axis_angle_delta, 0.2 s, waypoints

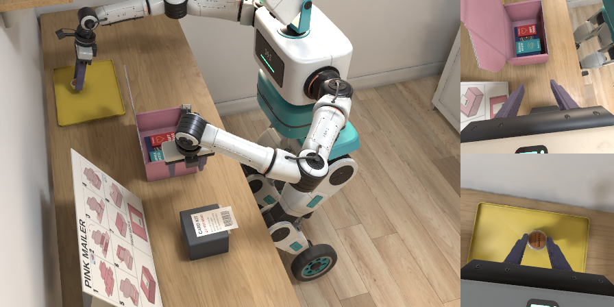R 707 -405 43, 31 -2 -95, -8 -100 0, 50. L 499 239 147, -3 -38 -93, -100 8 0, 70. Base. Camera 748 1175 1199, -26 -65 -72, -93 37 1

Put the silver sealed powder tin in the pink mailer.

right position: -0.1 -0.1 2.7; rotation: -0.09 0.99 0.05 0.1; gripper: 4.0
left position: 0.0 0.0 0.0
base: 0.0 0.0 0.0
